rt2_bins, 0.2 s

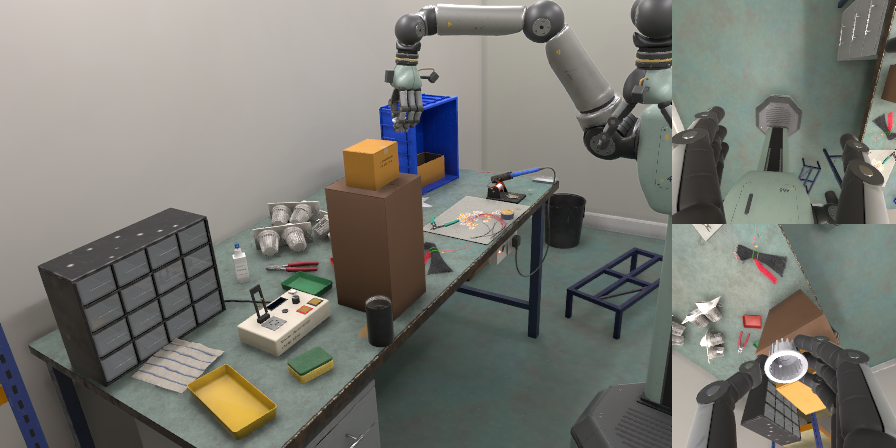R 412 -663 489, 16 -6 -99, 38 92 0, 34, tips 0 -25 145, 23 20 146, 0 27 147, -23 21 146. L 484 -29 517, 0 0 -100, 0 -100 0, 126, tips 0 76 145, 23 -74 147, 0 -74 147, -23 -74 147. Camera 1613 308 870, -63 -67 -40, -69 71 -10

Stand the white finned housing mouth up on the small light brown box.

0 158 126 141 129 127 116 218 128 128 128 128 128 128 128 128 128 128 128 128 128 128 128 128 128 128 0 128 128 128 128 128 128 128 128 128 128 128 128
